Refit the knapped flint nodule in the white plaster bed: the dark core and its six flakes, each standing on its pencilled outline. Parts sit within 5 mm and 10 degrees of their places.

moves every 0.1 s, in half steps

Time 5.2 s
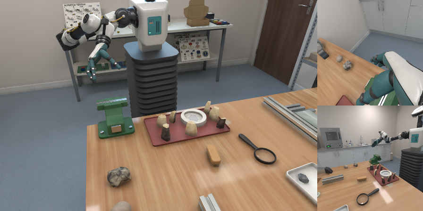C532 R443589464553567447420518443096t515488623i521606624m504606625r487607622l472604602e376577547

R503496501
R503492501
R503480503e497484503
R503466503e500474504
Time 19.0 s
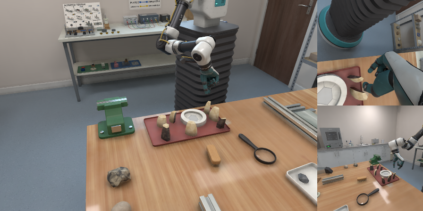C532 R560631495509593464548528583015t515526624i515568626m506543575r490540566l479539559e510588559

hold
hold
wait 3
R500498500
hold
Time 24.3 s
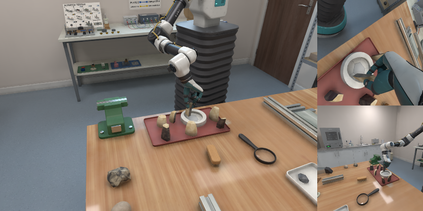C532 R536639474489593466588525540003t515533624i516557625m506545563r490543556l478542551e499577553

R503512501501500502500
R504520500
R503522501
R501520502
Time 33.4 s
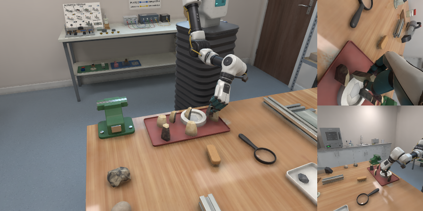C532 R559638468450584520503524403005t515531624i516559625m506544564r490541557l478541551e554594556

R428484556503536501500m500501499r500502499l500501500
R438490550501532502500
R448498541501526502500
R459506532500520500500
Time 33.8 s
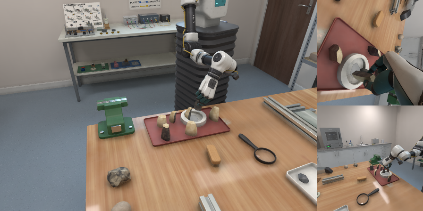C532 R546636478455584531482525405006t515531624i516559625m506545563r490543556l478542551e544597561

R474514522500514500500
R488518512
R498512505
hold
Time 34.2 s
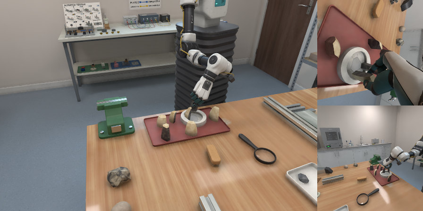C532 R542640481458584533476525406006t515531624i516559625m506545563r490543556l478542551e541598563

R501498502
hold
hold
R500506500500502500500
R497518499502502499500
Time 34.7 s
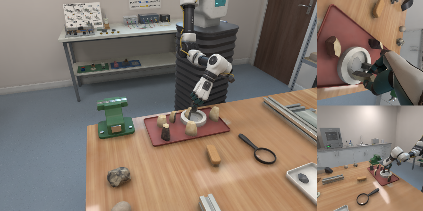C532 R542641481457584534475525406006t515531624i516559625m506545563r490543556l478542551e541598563

R500524500
R501520502
R502516506
R501512508
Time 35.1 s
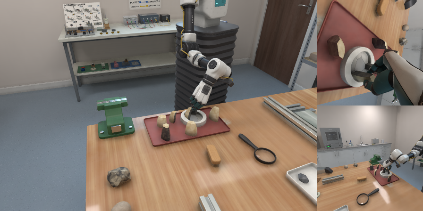C532 R542645481458584535475526407006t515531624i516559625m506545563r490543556l478542551e542598563

hold
R502500504
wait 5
R501498502
hold
hold
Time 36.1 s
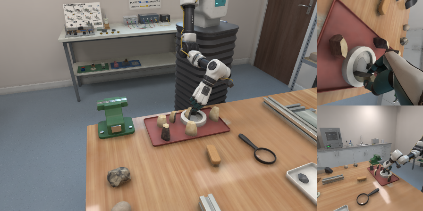C532 R542647482458584535475526407006t515531624i516559625m506545563r490543556l478542551e542598563

Rt501507498i501493498
Rt501500500i500499500
Rt500498500i500502500
Rt500497500i500503500
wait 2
Rt500501500i499503500m500500502r500499502l500499501
Rm500499506r500498506l501498505
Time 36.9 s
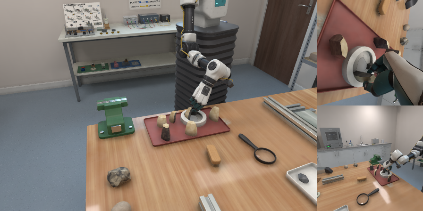C532 R542647482458584535475526407011t515528624i516563626m506545563r490543556l478542551e542598563

Rm500499504r500499505l500499503
Rm500499507r500499503l501499505
R504494500r500500502l500499504
R507488497m500499504r500500502l501499503
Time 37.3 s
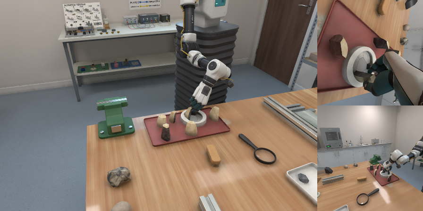C532 R542646482458584535475526407011t515529624i515565626m507544572r490541562l478539558e542598563

R510478494m500500502r500500502
R514470492r500500502l500500501
R511464489497498499500m500500501r500500502l500500501
R502460488497496499500r500500502
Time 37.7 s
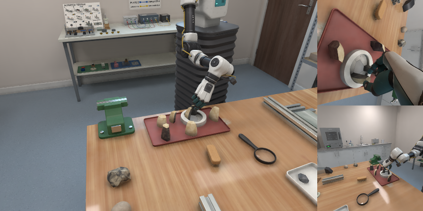C532 R544641479458584533476525406010t515529624i515565626m507543573r490541565l478539559e544597561

R487462484496488502500m500500501
R473466472493478503500r500499501
R460470462490470502500
R454472456487466501500
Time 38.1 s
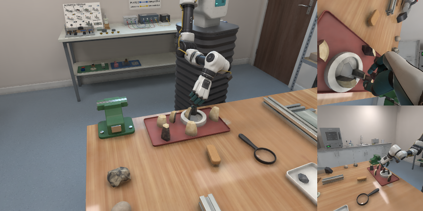C532 R538635473453585522491520403010t515529624i515565626m507543574r490540566l479539559e538597560

R453478455487464501500
R454482456487464499500
R453484455487462499500
R453484455487462499500
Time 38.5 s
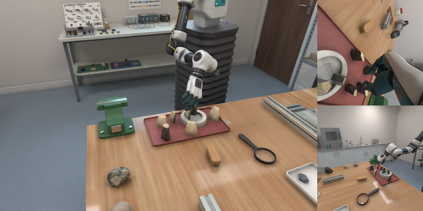C532 R528632462449586502516512402010t515529624i515565626m507543574r490540566l479539559e524594560

R453488455486464497500
R450488454488464496500
R451492455488464496500
R454494456490466496500
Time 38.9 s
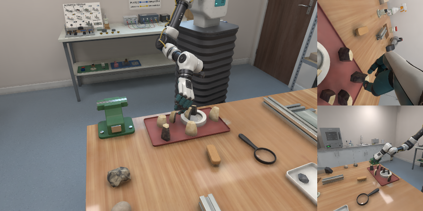C532 R519631452453586483540503408010t515529624i515565626m507543574r490540566l479539559e509587559

R459502463490472496500
R465504467491476495500
R471510477494482496500
R480514484497490497500
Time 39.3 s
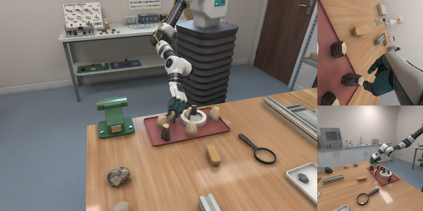C532 R512632446458587472553498415010t515529624i515565626m507543574r490540566l479539559e502582557

R491516493497496499500
hold
R501500502
hold
hold
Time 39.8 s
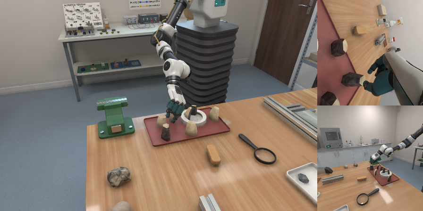C532 R511635445459587471554497416010t515529624i515565626m507543574r490540566l479539559e502582556

R500500500t500488501i500512500
R497504497
R497506497500498500500t500490500
R497506497
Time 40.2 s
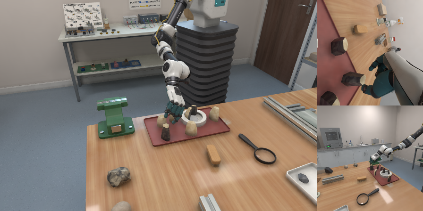C532 R510636444459587471554497416027t515518625i515576626m507543574r490540566l479539559e503582556

R497506499
R497506499
R497506499
R497508497
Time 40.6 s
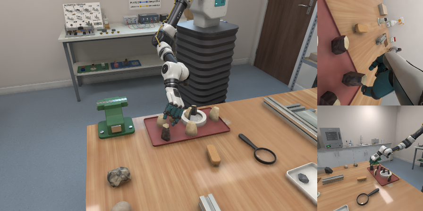C532 R509638443460587471555497416028t514517624i515577626m507543574r490540566l479539559e504583555

R491520493
R485532489
R485532489
R490524491
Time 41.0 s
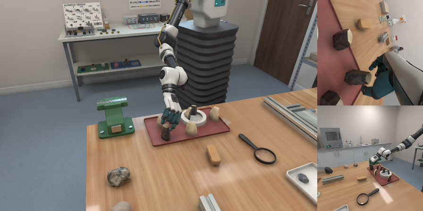C532 R507643442460587471555497416028t514517624i515577626m507543574r490540566l479539559e508583553

R495510498
hold
hold
R501496502
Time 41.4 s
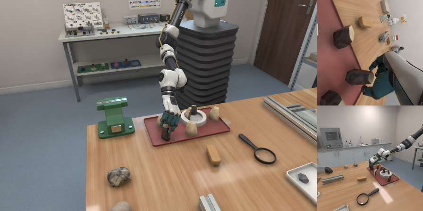C532 R506645441460587471555497416028t514517624i515577626m507543574r490540566l479539559e509584552

hold
hold
Rt500506500i500494500
hold
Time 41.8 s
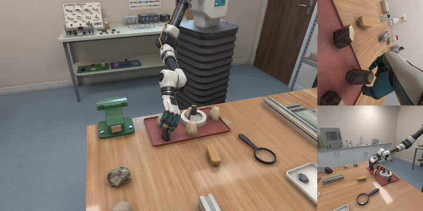C532 R506646441460587471555497416027t515518624i515576626m507543574r490540566l479539559e510584552

Rt500506500i500494500
Rt500504500i500494500
Rt500504500i500494500
Rt500499500i500496500
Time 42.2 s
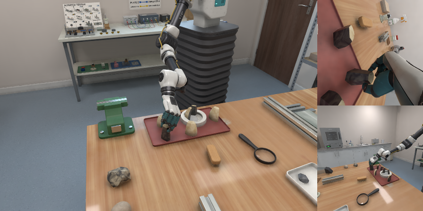C532 R506646441460587471555497416018t515523625i515569626m507543574r490540566l479539559e510584552

Rt501505499i501494498
Rt501511498i501489497m500500497r500500497l500500498
Rt502516496i502485496l501500497
R502496504i502486496m500500497r500500497
R502494504t501515496i502485496m500500497r500500497l501501498
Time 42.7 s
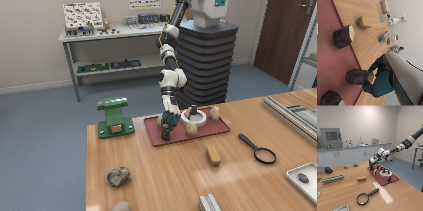C532 R506646441460587471555497416016t515524624i515568625m507543571r490540563l479539556e510584552

R501490502m500500497r500500497l501500498
R501480502m500500497r500500497l500500498
R503468501m500500497r500500497l500500498
R507454506501498502500
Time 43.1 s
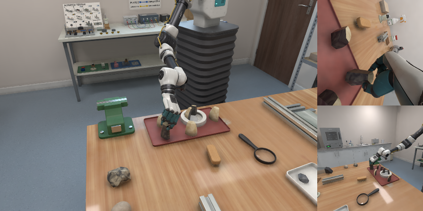C532 R506643441460587471555497416016t515524624i515567625m507544567r491540560l479540554e508583552

R513440510m500500497r500501498l500501498
R527430519500494500500
R547430530500488500500
R570438544500482500500m500501498r499501499l500501499
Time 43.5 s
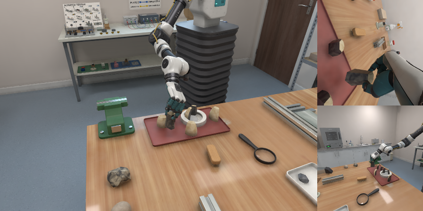C532 R511631444460586469558498419016t515524624i515567625m507544564r491541558l479541552e500580556

R586450555500480500500
R595464562500478500500
R597474566502476499500r500501499
R591488568502476499500
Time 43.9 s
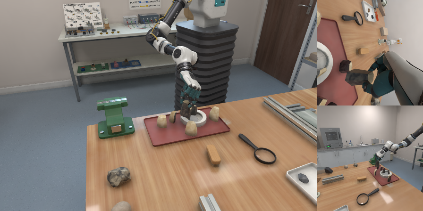C532 R531623457466586463571498430017t515524624i515567625m507545563r490542557l478542552e495580562

R588500570502478499500
R573516567500482500500
R556530561500484500500
R534542551500488500500
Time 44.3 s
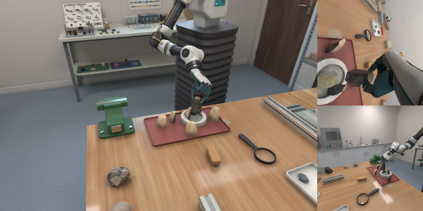C532 R544628469471586459579498439017t515524624i515567625m507545563r490542556l478542551e500587571

R514546533
R500542520502496499500
R495534513
R497520508
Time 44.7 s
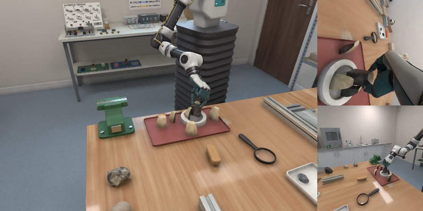C532 R544636473472587459581498441017t515524624i515567625m507545563r490542556l478542551e501590576

hold
hold
hold
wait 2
R500496500
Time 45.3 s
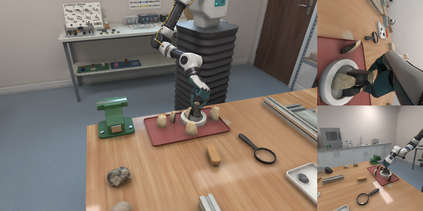C532 R544637473472587459581498441017t515524624i515567625m507545563r490542556l478542551e502590577

R502496499
R502496499
hold
hold
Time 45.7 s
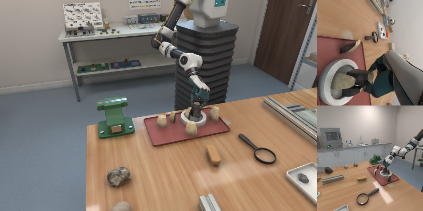C532 R544637473472587459581498441017t515524624i515567625m507545563r490542556l478542551e502590576

R497506503501500497500t500515497r500501499l500500499
R493518505504500494500
R490524508
R492520508
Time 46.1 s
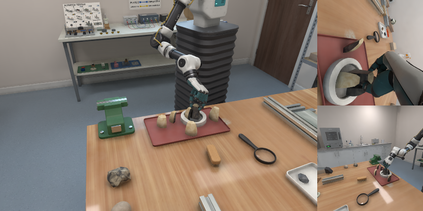C532 R543640473474588460581497441017t514524624i515567625m507545563r490543556l478542551e501590577

R494514507
R498506505500498500500
R498504505
R498502505
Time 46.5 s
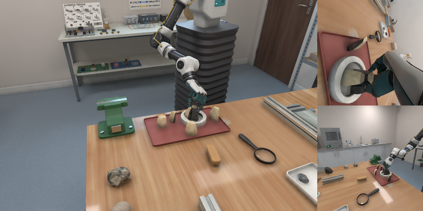C532 R542643475475588460581497442017t514524624i515567625m507545563r490543556l478542551e500590578

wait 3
Rt500508498i501492498
Rt501500500i500499500
Rt500498500i500502500
Rt500496500i500504500
